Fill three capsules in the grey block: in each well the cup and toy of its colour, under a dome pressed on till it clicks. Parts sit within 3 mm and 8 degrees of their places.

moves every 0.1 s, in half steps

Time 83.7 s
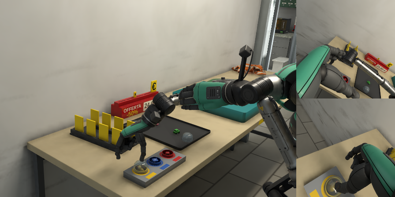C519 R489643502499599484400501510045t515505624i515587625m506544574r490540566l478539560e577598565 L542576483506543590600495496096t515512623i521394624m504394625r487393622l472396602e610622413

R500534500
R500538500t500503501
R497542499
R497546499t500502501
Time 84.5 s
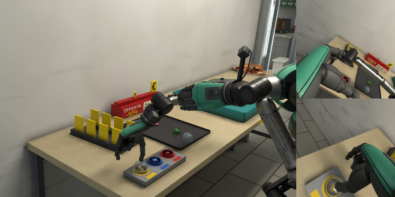C519 R488643501501599483400503509044t514506624i515587625m506544574r490540566l478539560e577598564 L541576483506543590600494496096t515512623i521394624m504394625r487393622l472396602e610622413

Rt501501500
hold
R498504501501502504500
R500494500
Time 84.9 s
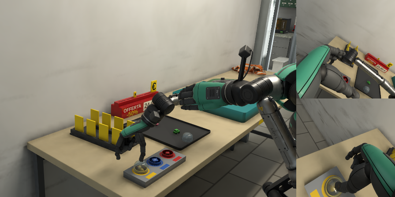C519 R489643501500599484400501510043t515507624i515587625m506544574r490540566l478539560e577598565 L541576483506543590600495496096t515512623i521394624m504394625r487393622l472396602e610622413

R501478502
R500452511500504504500
R502430527495508504500
R507430555493514505500t500499500
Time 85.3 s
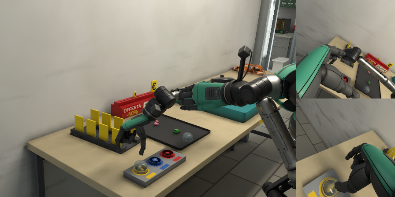C519 R489635503497599483401499513043t515507624i515587625m506544574r490540566l478539560e577595568 L541576483506543590600494496096t515512623i521394624m504394625r487393622l472396602e610622413

R508440585491518506500e506484590
R510460606490520506500e514492604
R511474612490522506500e523500605
R513484613488522507500e530508600
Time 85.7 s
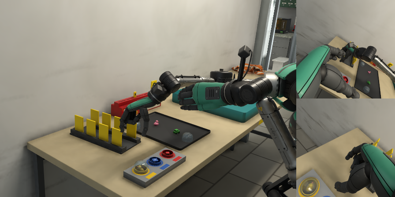C519 R490626522490597477404496526044t515507624i515587625m506544574r490540566l478539560e579594587 L541576483506543590600495495096t515512623i521394624m504394625r487393622l472396602e610622413

R513492613488522507500e534512594
R514496615488524507500e540510589
R512500616487524505500
R512500616487524505500
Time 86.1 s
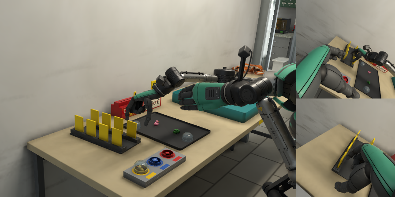C519 R492625545480594471409494542044t515507624i515587625m506544574r490540566l478539560e587596606 L541576483506543590600494495096t515512623i521394624m504394625r487393622l472396602e610622413

R514500615488524507500
R513500613488526507500
R513500613488526507500e553500561
R513502613488524507500e555494557
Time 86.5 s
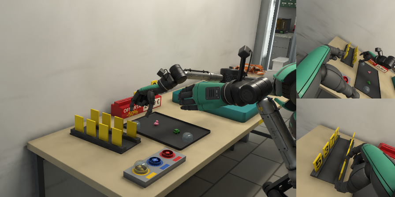C519 R494625567471590467418494558044t515507624i515587625m506544574r490540566l478539560e598598619 L541576483506543590600494496096t515512623i521394624m504394625r487393622l472396602e610622413

R513504613488524507500
R513514611490524506500
R514528609490522506500
R511544601490520506500
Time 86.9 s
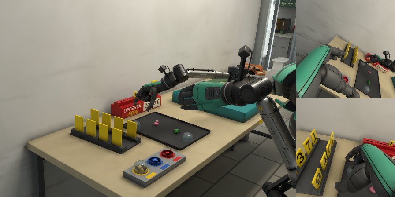C519 R497627590461585466429496570044t515507624i515587625m506544574r490540566l478539560e609598629 L541576483506543590600494496096t515512623i521394624m504394625r487393622l472396602e610622413

R509560593490520506500
R509566576491518506500
R509564559493514505500
R506552541497508503500
